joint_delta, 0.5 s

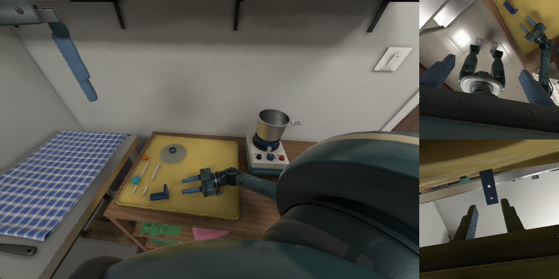R joints 4 35 -28 75 -43 50 -116, 444 -161 843, 45 88 -13, -89 45 -1, 40. L joints 141 19 -100 91 138 -96 71, 351 33 1336, 0 0 -100, 0 -100 0, 110. Torso joints 489. Base. Head -35 42. Camera 98 -48 1424, 61 -43 -67, -57 -82 0

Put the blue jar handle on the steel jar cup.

R547485465475478512524500 B500500500
